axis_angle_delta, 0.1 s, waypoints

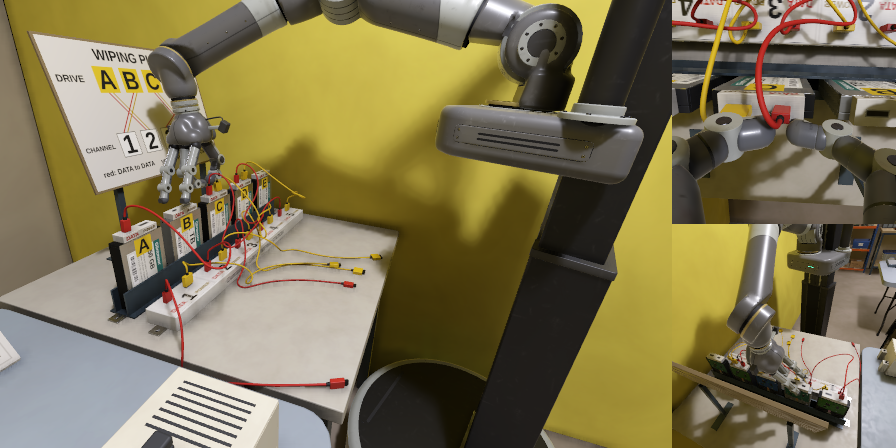R 679 281 192, -15 -10 -98, -32 95 -5, 7, tips 0 -19 159, 30 111 168, 0 12 160, -30 111 167. Base. Camera -53 755 454, 52 -76 -39, -80 -59 8

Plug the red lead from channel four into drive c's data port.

position: -0.1 0.2 -0.4; rotation: 0.80 0.42 0.42 1.3; gripper: 1.6; thumb: 0.0 -0.1 -0.1; index: 0.0 1.4 -1.1; middle: 0.0 0.8 0.0; ring: 0.0 1.3 -1.0
base: 0.0 0.0 -0.1
